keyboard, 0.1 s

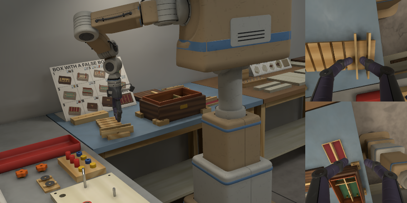R 377 308 1795, 0 100 0, 30 0 -95, 34, tips 0 -25 146, 0 25 147. L -186 486 1503, 0 100 -1, 34 0 -94, 14, tips 0 15 146, 0 -15 146. Base. Camera 1381, -2 27 96, 100 7 0

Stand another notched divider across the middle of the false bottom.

L> f3
